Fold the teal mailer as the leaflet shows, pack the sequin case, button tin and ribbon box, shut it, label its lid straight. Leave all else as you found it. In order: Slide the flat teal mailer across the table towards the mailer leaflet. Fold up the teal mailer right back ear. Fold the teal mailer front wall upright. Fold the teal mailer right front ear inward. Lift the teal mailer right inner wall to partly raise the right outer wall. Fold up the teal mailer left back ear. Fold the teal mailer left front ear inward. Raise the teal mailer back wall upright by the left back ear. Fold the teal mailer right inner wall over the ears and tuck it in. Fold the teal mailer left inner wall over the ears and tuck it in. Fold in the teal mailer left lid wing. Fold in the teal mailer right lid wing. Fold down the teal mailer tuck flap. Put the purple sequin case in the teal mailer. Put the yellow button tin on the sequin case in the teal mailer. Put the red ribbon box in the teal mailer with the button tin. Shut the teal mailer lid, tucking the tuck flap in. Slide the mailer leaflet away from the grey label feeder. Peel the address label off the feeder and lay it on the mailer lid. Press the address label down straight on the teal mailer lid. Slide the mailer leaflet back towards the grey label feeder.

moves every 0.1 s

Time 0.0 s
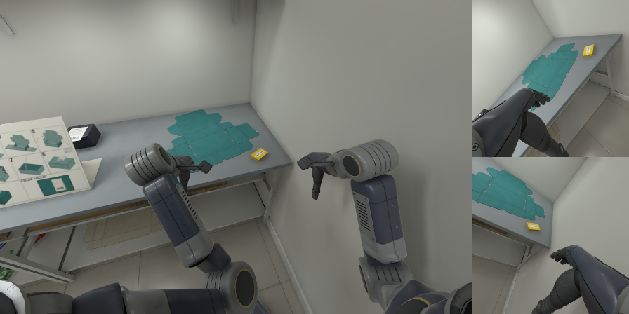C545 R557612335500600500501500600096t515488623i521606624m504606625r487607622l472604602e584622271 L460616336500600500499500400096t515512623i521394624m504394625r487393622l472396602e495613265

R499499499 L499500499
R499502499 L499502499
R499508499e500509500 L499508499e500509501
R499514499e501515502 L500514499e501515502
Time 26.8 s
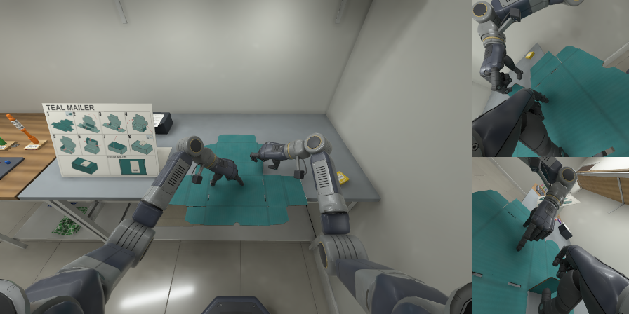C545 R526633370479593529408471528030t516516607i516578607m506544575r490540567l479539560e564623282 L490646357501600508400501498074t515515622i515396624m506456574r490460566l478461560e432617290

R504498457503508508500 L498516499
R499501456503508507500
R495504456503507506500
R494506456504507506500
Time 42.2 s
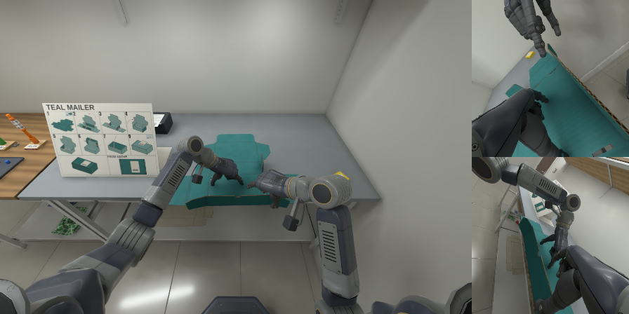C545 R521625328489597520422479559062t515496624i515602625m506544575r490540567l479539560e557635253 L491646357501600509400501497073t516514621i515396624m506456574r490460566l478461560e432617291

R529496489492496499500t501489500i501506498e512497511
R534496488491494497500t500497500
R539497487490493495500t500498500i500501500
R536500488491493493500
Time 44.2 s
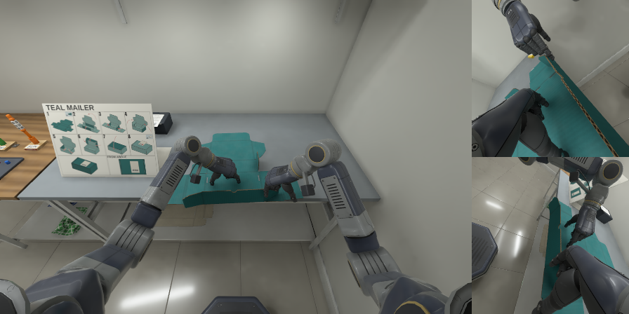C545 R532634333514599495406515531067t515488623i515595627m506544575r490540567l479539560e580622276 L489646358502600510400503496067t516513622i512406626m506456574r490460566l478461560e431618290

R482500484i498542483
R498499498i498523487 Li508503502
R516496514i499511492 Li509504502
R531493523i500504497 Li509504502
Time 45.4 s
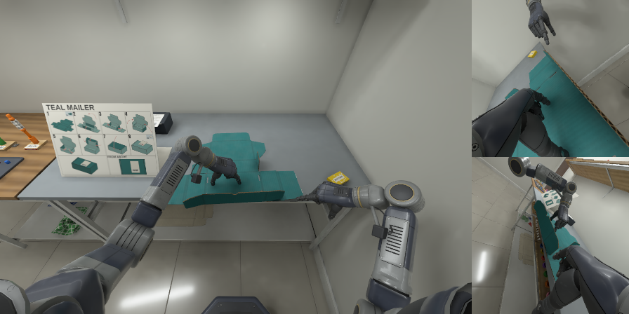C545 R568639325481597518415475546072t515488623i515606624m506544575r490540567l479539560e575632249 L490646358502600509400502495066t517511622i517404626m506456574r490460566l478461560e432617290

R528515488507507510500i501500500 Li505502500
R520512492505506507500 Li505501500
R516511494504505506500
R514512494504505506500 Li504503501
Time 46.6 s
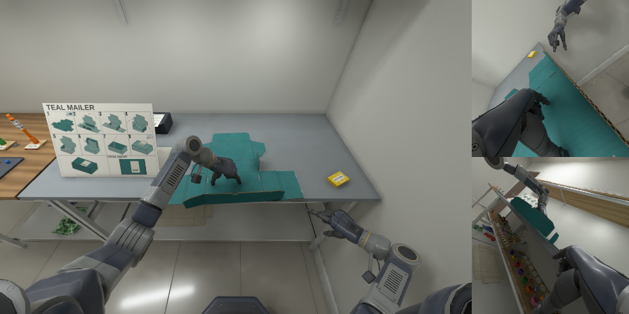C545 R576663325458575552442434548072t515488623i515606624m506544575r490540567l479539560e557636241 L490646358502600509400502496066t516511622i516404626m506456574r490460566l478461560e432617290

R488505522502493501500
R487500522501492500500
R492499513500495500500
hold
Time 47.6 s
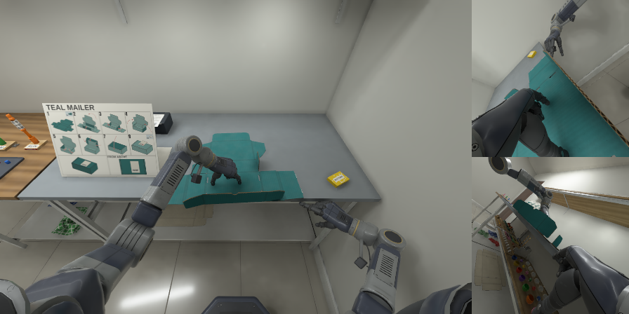C545 R572663332453574549438433542072t515488623i515606624m506544575r490540567l479539560e564635244 L490646358502600509400502496066t516511622i516403625m506456574r490460566l478461560e432617290

L501518494i504502501
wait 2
Li505503501
hold
Li505504501
hold
Li504505502
hold
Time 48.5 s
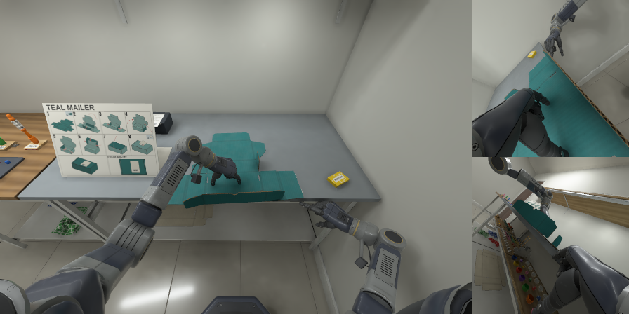C545 R572663332453574549438433542072t515488623i515606624m506544575r490540567l479539560e564635244 L490646358502600509400502496066t516511622i515404626m506456574r490460566l478461560e432617290

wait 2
Li505503501
hold
Li505502500
Li505501500
Li505500500
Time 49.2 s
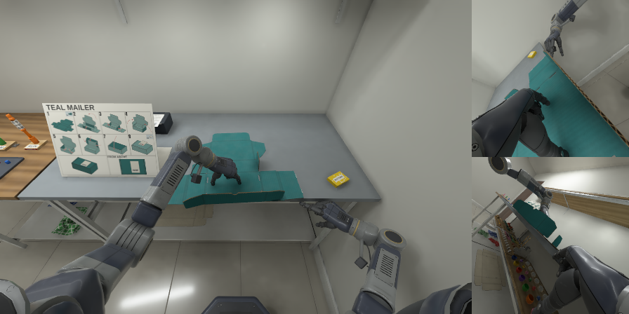C545 R572663332453574549438433542072t515488623i515606624m506544575r490540567l479539560e564635244 L490646358502600509400502496066t516511622i516404626m506456574r490460566l478461560e432617290

hold
Li504502501
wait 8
Li505503501
hold
hold
Li504503501
hold
hold
hold
hold
Li505504501
hold
hold
Li504505502
hold
hold
hold
Li505503500
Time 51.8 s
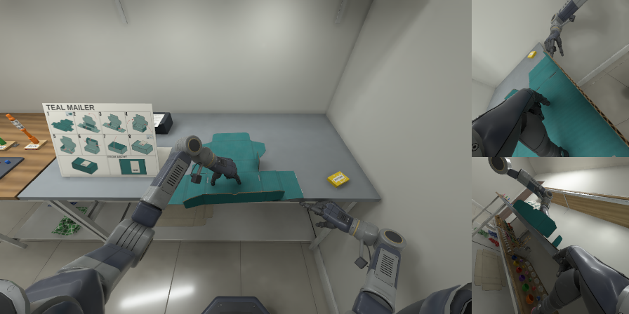C545 R572663332453574549438433542072t515488623i515606624m506544575r490540567l479539560e564635244 L490646358502600509400502496066t516511622i515404626m506456574r490460566l478461560e432617290

Li505502500
hold
hold
Li504504502
hold
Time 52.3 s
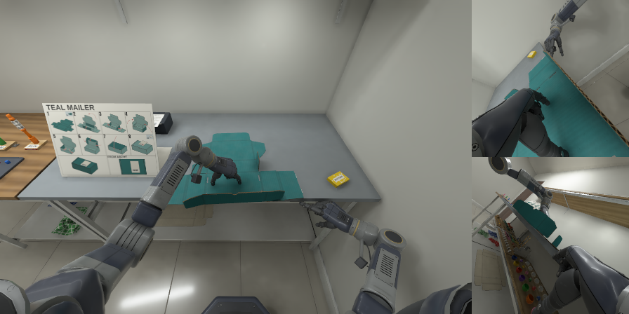C545 R572663332453574549438433542072t515488623i515606624m506544575r490540567l479539560e564635244 L490646358502600509400502496066t516511622i516404626m506456574r490460566l478461560e432617290

Li504503501
hold
Li505502500
R500499499
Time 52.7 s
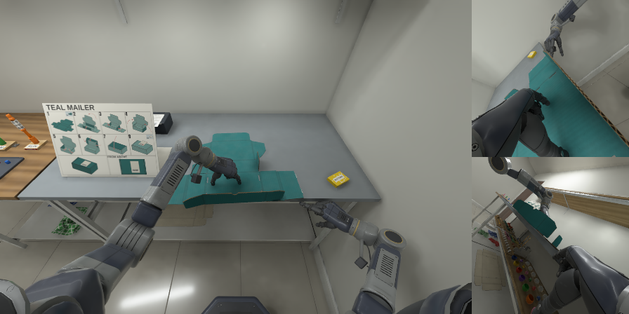C545 R572663332453574549438433542072t515488623i515606624m506544575r490540567l479539560e564635244 L490646358502600509400502496066t516511622i515404626m506456574r490460566l478461560e432617290

R501492493497497495500
R502484487493495489500 L500517494498501501500
R501481486492494486500 L500517494498501500500
R499480487492494485500 Li504504502
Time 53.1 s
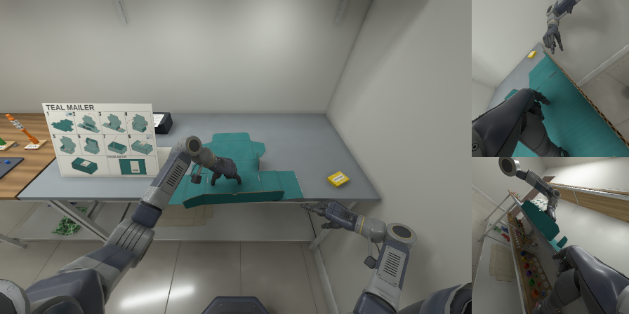C545 R572658327461583540427446542072t515488623i515606624m506544575r490540567l479539560e564635244 L490646358502600509400503496067t516512622i516404625m506456574r490460566l478461560e432618290

R495479491492495485500
R491479495493495485500e508499500 Li503506502
R489479498494495484500 Li503504501
R487479500494495484500
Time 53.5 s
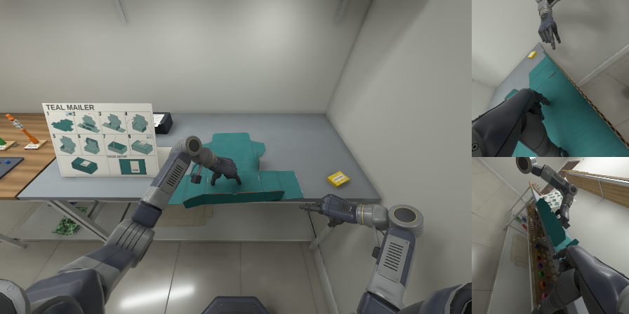C545 R571650324477593529415466541072t515488623i515606624m506544575r490540567l479539560e566635244 L490646358502600509400503496066t515512622i516404626m506456574r490460566l478461560e432618290

R485479501494494485500 Li503503501
R483480502494495485500
R477485506495495484500 Li503502500
R471489510496495484500
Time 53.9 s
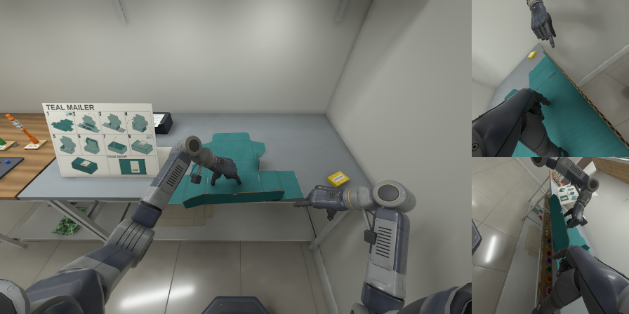C545 R565641324499598520407492536072t515488623i515606624m506544575r490540567l479539560e573633249 L490646358502600509400503496066t515512622i516404626m506456574r490460566l478461560e432618290

R469493514497495485500 Li503501500
R470496517498495487500
R480498522499497492500 Li503502501
R493500526
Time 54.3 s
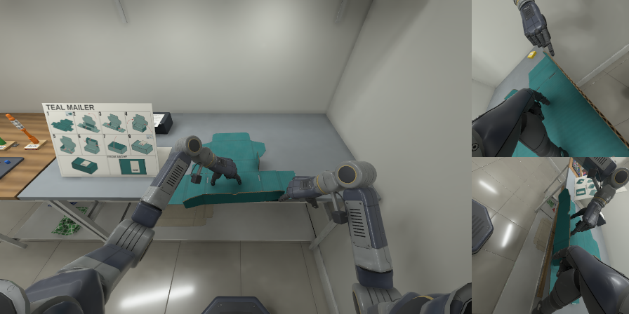C545 R552638332519597516405514529072t515488623i515606624m506544575r490540567l479539560e579629260 L490646358502600509400502496067t515511622i516403626m506456574r490460566l478461560e432618290

R496500527499500501500
R491498525497500502500
R485494522495501502500
R480492518492502503500
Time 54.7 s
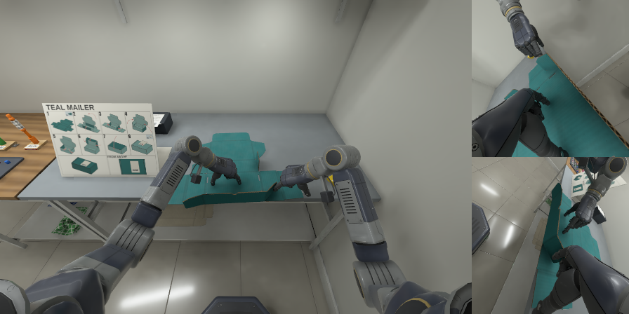C545 R548637343518598511405514529072t515488623i516604624m506544575r490540567l479539560e582623272 L490646358502600509400503496067t515511622i516403626m506456574r490460566l478461560e432618290

R475490511490502503500e500484528 Li502503501
R471489503490501503500i499502499e497486523 L500516495498501500500
R470492493493501503500e493495512
R471496484
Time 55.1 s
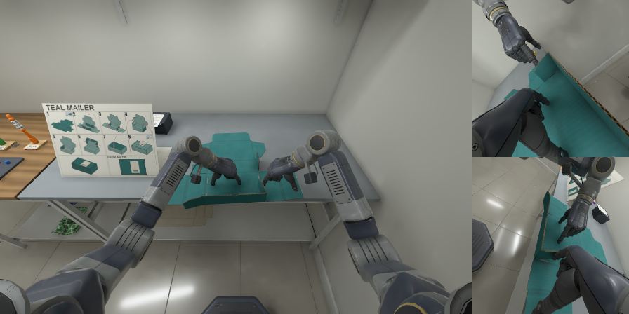C545 R536633344514599497405514529071t515488623i515604624m506544575r490540567l479539560e580618281 L490646357502600509400503496067t515512622i516404626m506456574r490460566l478461560e432618290

R475500476i500503499 L500517495498501500500
R481503473 Li503502500
R489503482i501502499
R497501495i501500500
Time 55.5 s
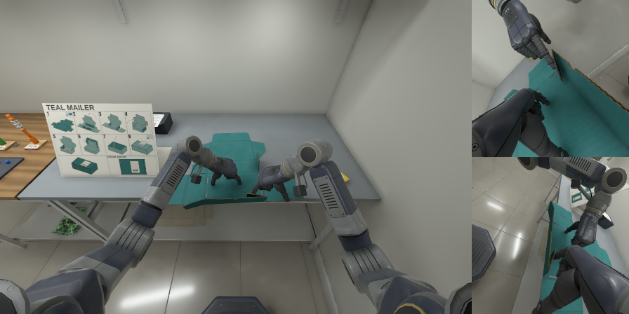C545 R528634334513599497405514529072t515488623i514606623m506544575r490540567l479539560e577622277 L490646358502600509400502496067t515512622i515403625m506456574r490460566l478461560e432618290

R509497510499500500500i501499500 Li503503501
R520494521i501497501 Li503504502
R529494520i501496501 Li503505502
R535497513501500500500i501498501 Li503503501
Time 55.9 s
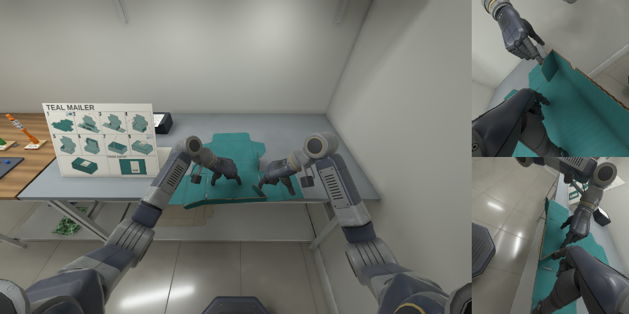C545 R535632340513599496405514529071t515488623i515603624m506544575r490540567l479539560e580619280 L490646357502600509400503497066t515512622i515404626m506456574r490460566l478461560e432618290

R537500508504502501500i500502500
R537503506507504501500
R536505505510506501500
R534505505510506501500i500501500 Li503502501
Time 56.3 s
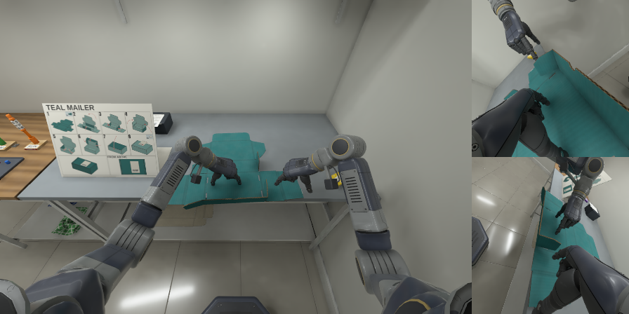C545 R550632343512599503406510534072t515488623i515605624m506544575r490540567l479539560e583621274 L490646358502600509400503497067t515512622i515404626m506456574r490460566l478461560e432618290

R522503504506504500500
R508501502
hold
hold
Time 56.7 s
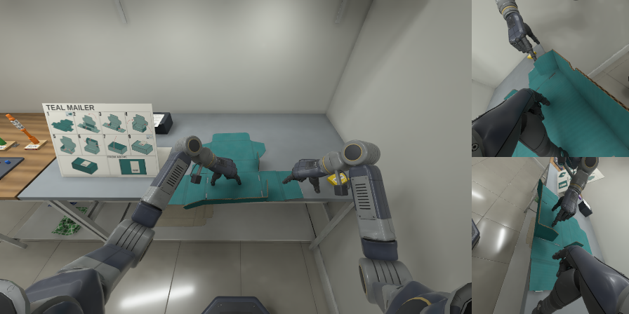C545 R558633345512599510408507539072t515488623i515606624m506544575r490540567l479539560e584622270 L490646358502600509400503496066t515512622i515404626m506456574r490460566l478461560e432618290

Li503501500
Li503500500
R499500501
R498500501
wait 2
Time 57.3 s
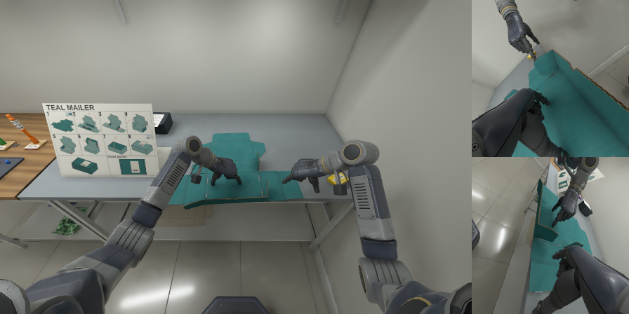C545 R557633345512599510408507539072t515488623i515606624m506544575r490540567l479539560e584622271 L490646358502600509400503496067t515512622i515404626m506456574r490460566l478461560e432618290

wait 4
Li504501501
R500501503t500504501i500496501
R500503518502502497500t500512502i500488502e504493509
R500505535503505495500t500508501i500492501e505488519
R499506542503506494500t500506500i500494500
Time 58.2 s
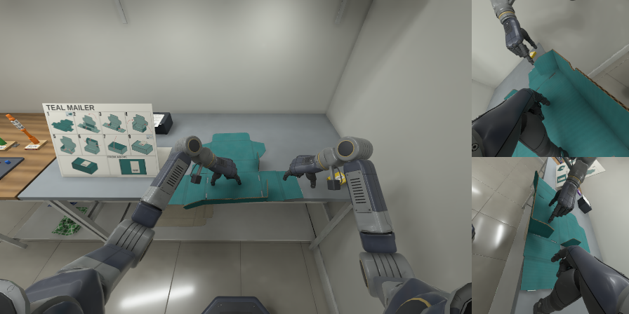C545 R557634350515598511409509541060t515495625i515597625m506544575r490540567l479539560e585620275 L490646358502600509400503496066t515512622i516404626m506456574r490460566l478461560e432618290

R499506544503506494500t500503500i500496500 Li503500500
R499506543503507494500i500499500 Li503499500
R500507540504506495500t500507501i500492501m500500499r500500499l500500499
R500511525503504497500t500502500i500499500l501500500 Li503499500
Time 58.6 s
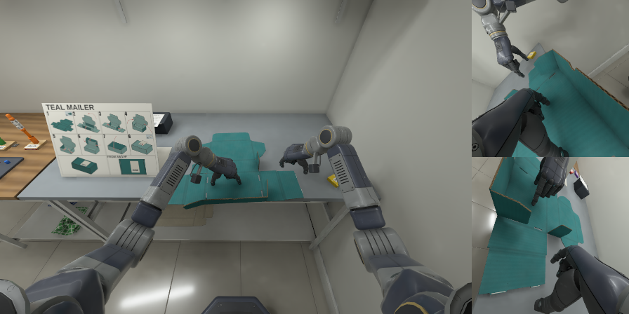C545 R558637371525596513415515551052t515501625i516592626m506544575r490540566l478539559e584613285 L490646358502600509400503496067t515512622i516404626m506456574r490460566l478461560e432617290

R500515509t500504500i500495500 Li503498500
R500516501t500499499i500503499
R500515499 L500516495
R500510496 L500513495
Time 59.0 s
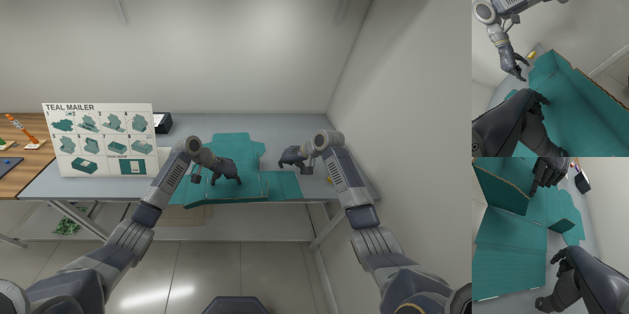C545 R558642373526595514416515552049t515503625i516590625m506544574r490540566l479539559e582614285 L490646357502600509400502496067t515511622i516403626m506456574r490460566l478461560e432617290

R500505494 L500509495i503498499
R501502493 Li503498499
R501501491i500499501 L501508494
R500501490499501499500 L501508493499502499500
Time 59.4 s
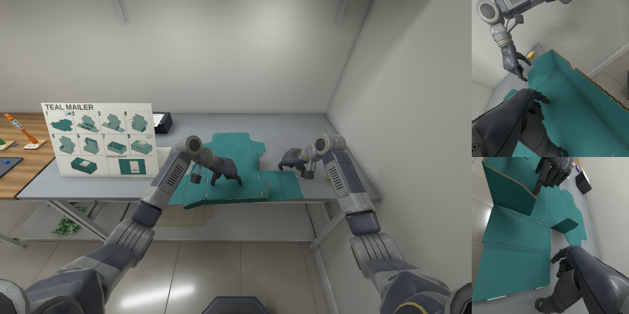C545 R558644370526595515416515553052t515502624i515594625m506544574r490540566l479539559e582616281 L490646357501600508400502497068t514511622i517400625m506456574r490460566l478461560e432617289

R500501491499502499500 L500508493499503499500i501502501
R501501491500502500500i501497500 L500508494i501504501
R501502490500502500500 L500508494498502499500
R500501490i502497501 L500508494498502499500i500505501
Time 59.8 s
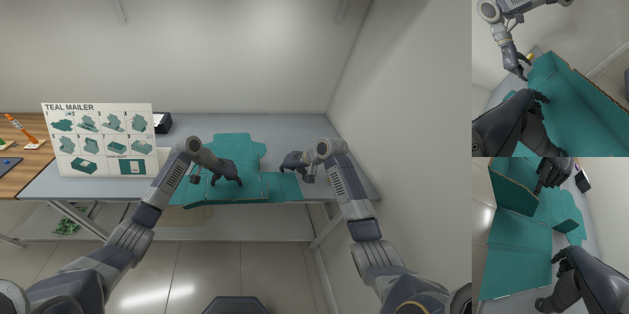C545 R558644366527595514418515555052t515502624i514593625m506544574r490540566l479539559e582619278 L490646355502600508400502500068t514511622i517400625m506456574r490460566l478461560e432618289

R500501491499501499500i502497501 L500508494499502499500i500506502
R501501493499501499500 Li500507502
R500502495499501500500 Li500507502
R500502497
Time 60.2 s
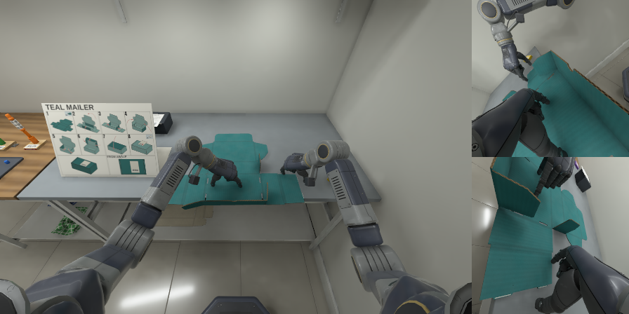C545 R559644364527595513419515557052t515502624i514593625m506544574r490540566l479539559e582620276 L490646355502600508400502502068t514511622i516401626m506456574r490460566l478461560e432618289

Ri502496501 L500509497i500507501
L500511497
R499501500i503495501 L499514497
R499496506 L499514497i499506501
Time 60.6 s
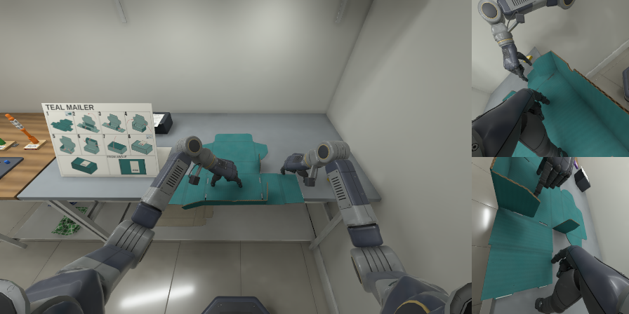C545 R559644364527595513419515557052t515502624i514593625m506544574r490540566l479539559e582620276 L490646355503600509400502503068t514512622i516402625m506456574r490460566l478461560e432618289

R499489511 L499514497498500500500i499507502
R500481510
R500478505i499502499
R499485502i498503499 Li500506501
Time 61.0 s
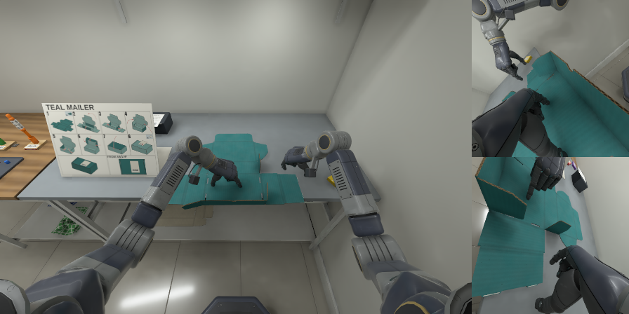C545 R559637367527595513419515557050t515502624i517589626m506544574r490540566l479539559e583616282 L490646355503600508400502503068t513512622i515402626m506456574r490460566l478461560e432618290

Li500505501
Li500504501
hold
Li500503500
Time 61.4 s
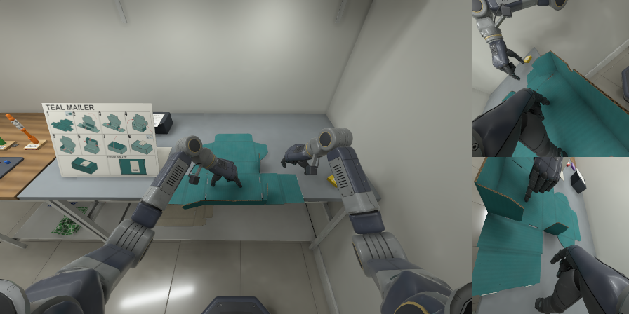C545 R558636368527595513419515557051t515502624i515592625m506544574r490540566l479539559e583615283 L490646355502600508400502503068t513512622i515402626m506456574r490460566l478461560e432618290

Li500502500
Li500501500
Li500501500
hold
R501500499t500498500i500502500
R506500490500499503500t500489500i500510500e505504490
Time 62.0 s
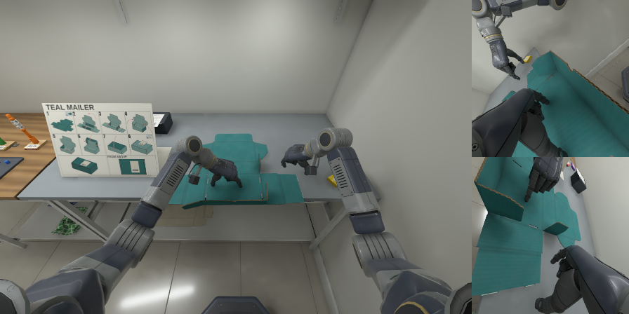C545 R559636367527595513419515557051t515502624i515592625m506544574r490540566l479539559e583615282 L490646355502600508400502503068t513512622i515401625m506456574r490460566l478461560e432618290

R511500479501499506500t500486499i500513499e506511479
R514500473502499507500i500510498e504515473 Li500502501
R514501471501499508500 Li500503501
R515502466501498510500
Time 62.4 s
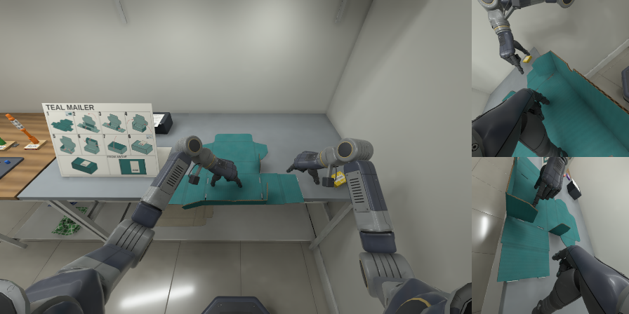C545 R564636357517597515417506556071t515488623i515604624m506544574r490540566l479539559e585621272 L490646355502600508400502503068t514512622i515401626m506456574r490460566l478461560e432618290

R515502459502497513500
R515502455502497515500
R514503455502498515500 Li500502500
R515507457503499516500
